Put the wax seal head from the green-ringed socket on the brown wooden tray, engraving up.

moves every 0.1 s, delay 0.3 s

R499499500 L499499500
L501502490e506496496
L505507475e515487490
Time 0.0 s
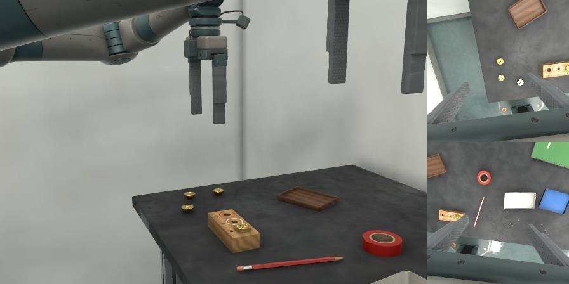C513 R555515397500600500538500407128e525476323 L500541497500600500538500407128e439499551

L509513457e524481482
L512517444e535488472
L514519437e539497467
L514522434500500500460
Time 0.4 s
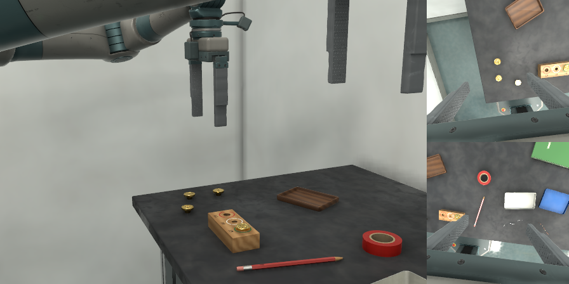C513 R555515397500600500538500407128e525477323 L501544491500600500538500407128e442496548

L515522433500500499460
L515522433499500499460
L514524434499500499460
L514526435499500500460
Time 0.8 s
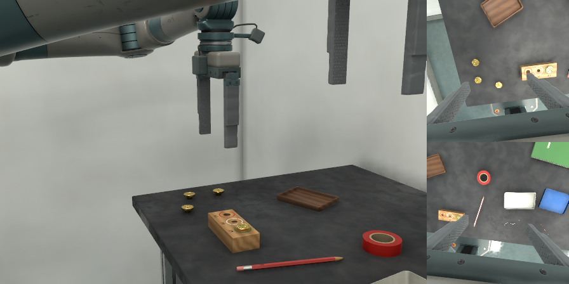C513 R555515397500600500538500407128e525477323 L506550470499600501538501408095e456496536

L514529437
L513532439
L511534448
R498499501 L508533460
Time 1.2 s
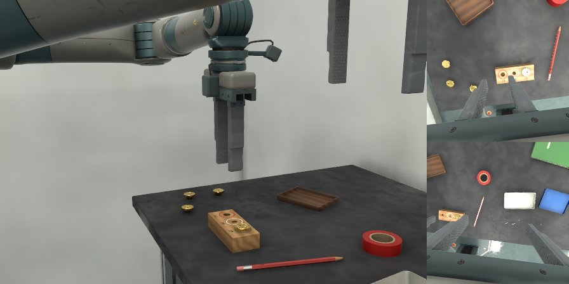C513 R555514397500600500538500407128e525477323 L512559448499600500538501408046e468501520

L505526475
hold
hold
hold
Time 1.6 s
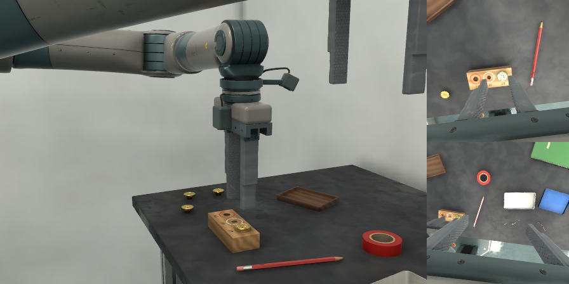C513 R555515397500600500538500407128e525477323 L515570434499600500538501408046e474507508

L498499500500500499500
hold
hold
L499509501
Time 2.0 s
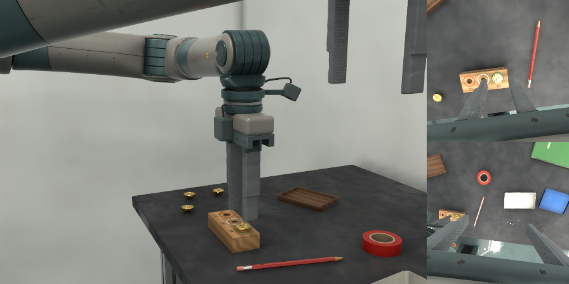C513 R555515397500600500538500407128e525477323 L515571432500600500538500408046e475508507

L499518502
L499521502
L499516502
L499509501
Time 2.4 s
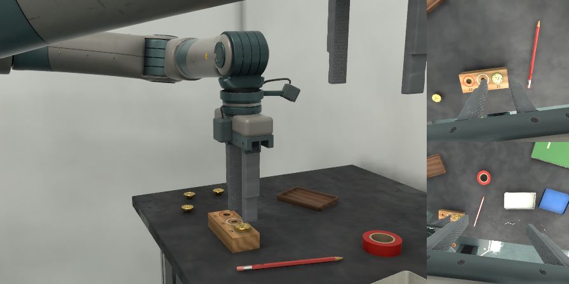C513 R555515397500600500538500407128e525477323 L515574432500600500538500407046e474510507

hold
hold
hold
L499499500500500500460
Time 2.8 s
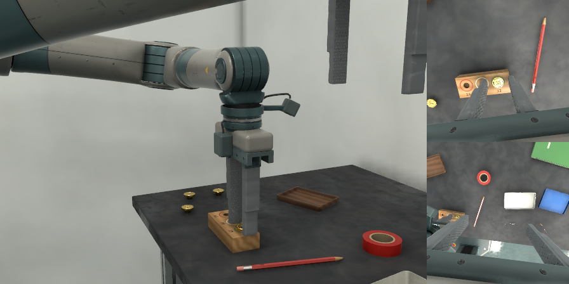C513 R555515397500600500538500407128e525477323 L515578433500600500538500408046e474512507

L499499500500500500460
L499499500500500500469
hold
hold
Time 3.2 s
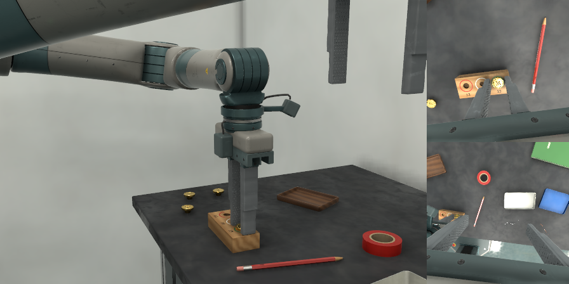C513 R555515397500600500538500407128e525477323 L515578433500600500538500408023e474512507

hold
hold
hold
L497498501
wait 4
L499494501
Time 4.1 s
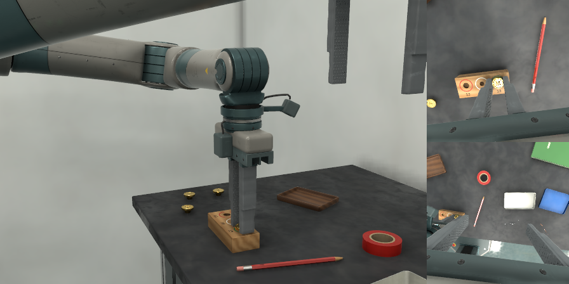C513 R555515397500600500538500407128e525477323 L515578433500600500538500408023e474512507

L499489501
L501482504
L505478510
L515480523
L526485538
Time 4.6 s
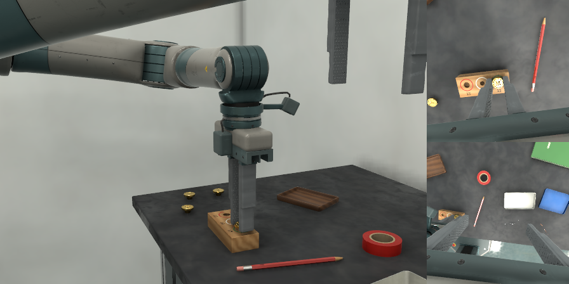C513 R555515397500600500538500407128e525477323 L515576433500600500538500408023e474511507

L534491549
L539495556
L540498558
L541499559
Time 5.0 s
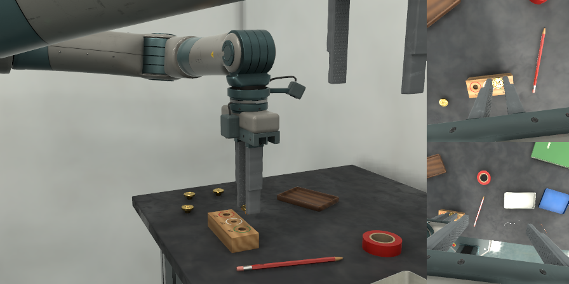C513 R555515397500600500538500407128e525477323 L521571441500600500538500407023e472507512

L541501558
L541503558
L540506557
L538510555
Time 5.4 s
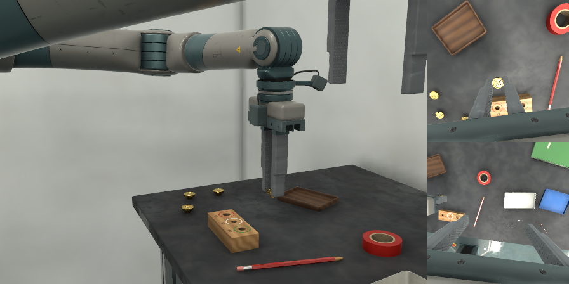C513 R555515397500600500538500407128e525477323 L535570459499600500538500408023e470505516

L531514546
L523516534
L513512520
hold
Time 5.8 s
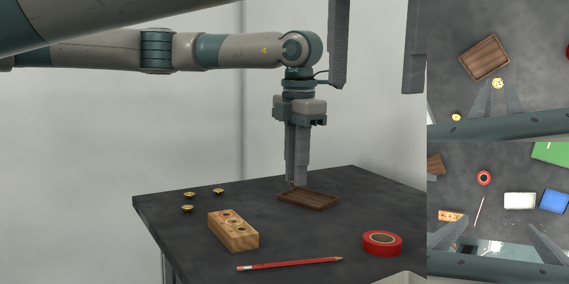C513 R555515397500600500538500407128e525477323 L548573478499600499538500408023e471505514

hold
L499500501
hold
hold
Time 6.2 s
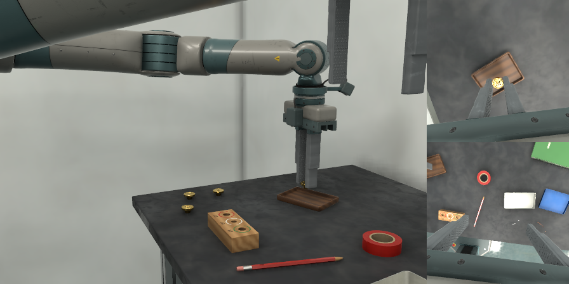C513 R555515397500600500538500407128e525477323 L553576485500600500538500408023e472506513

L498509500
L498517500
L498519500
L499514500
L499507500
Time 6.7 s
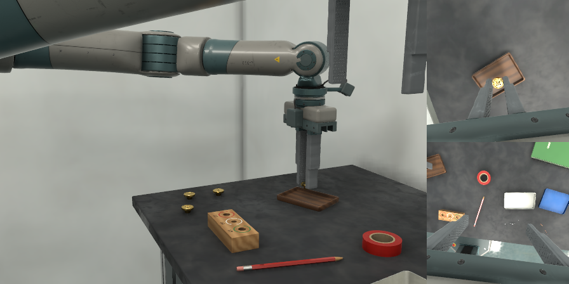C513 R555515397500600500538500407128e525477323 L553578485500600500538500408023e472507512

hold
hold
hold
L498500501
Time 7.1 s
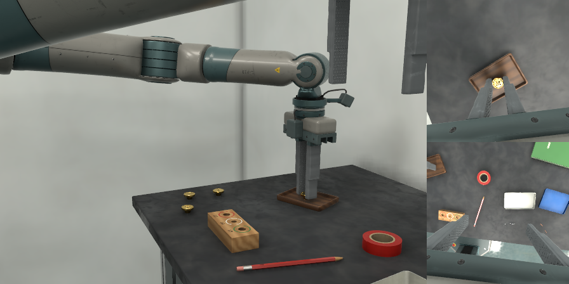C513 R555515397500600500538500407128e525477323 L553583485500600500538500408023e472509512

L498500501500500500513
hold
hold
hold
L499491500
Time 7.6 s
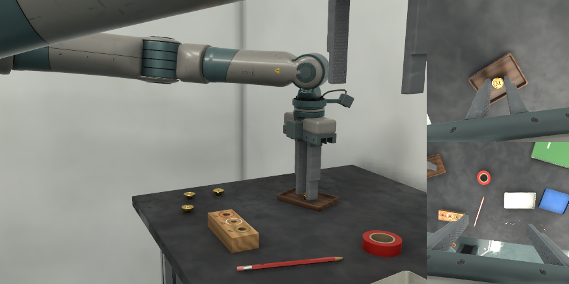C513 R555515397500600500538500407128e525477323 L553583485500600500538500408036e472509512

L499477500
L495460500
L489445499
L482440498499500500540
L477443497499500500540
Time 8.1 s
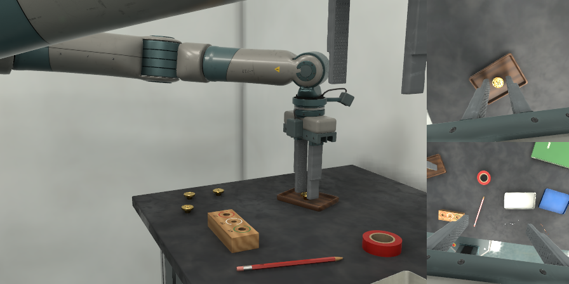C513 R555515397500600500538500407128e525477323 L553579485500600500538500408036e472506513

L478456498500500500540
L485474499500500501540
L492488500500500501540
L497496499499500501520
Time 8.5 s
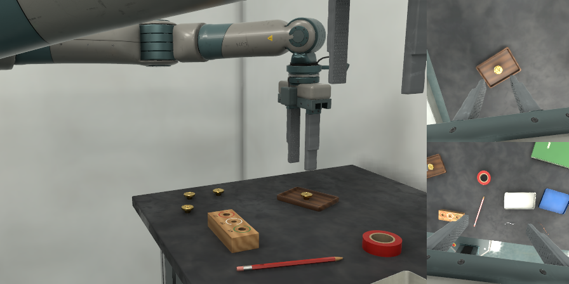C513 R555515397500600500538500407128e525477323 L548561484501600500538500408078e469497519

hold
L498499500500500500500
hold
hold
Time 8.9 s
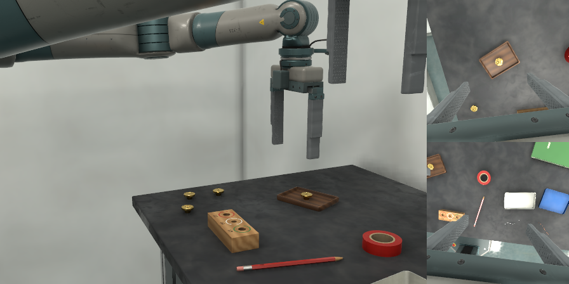C513 R555515397500600500538500407128e525477323 L545557484500600500538500408128e468496520

hold
hold
hold
hold
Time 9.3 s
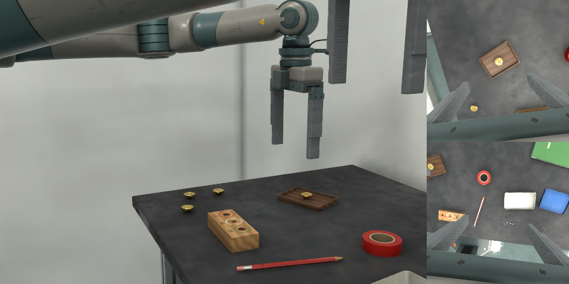C513 R555515397500600500538500407128e525477323 L545557483500600500538500408128e468496520

hold
hold
hold
hold
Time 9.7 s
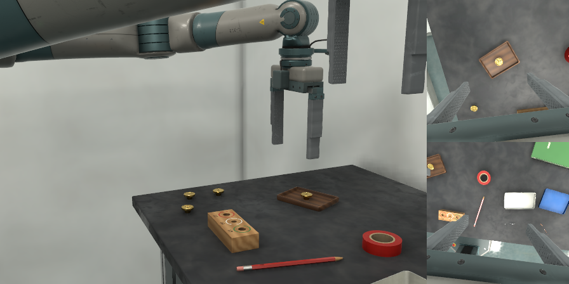C513 R555515397500600500538500407128e525477323 L545557484500600500538500408128e468496520

hold
hold
hold
hold
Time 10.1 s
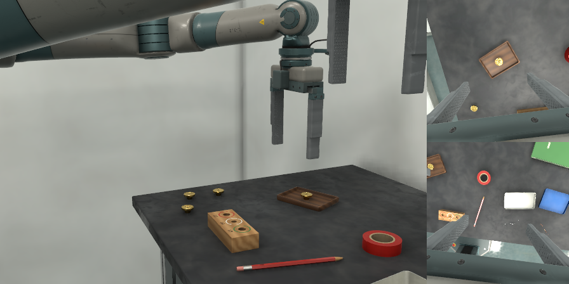C513 R555515397500600500538500407128e525477323 L545557483500600500538500408128e468496520

done
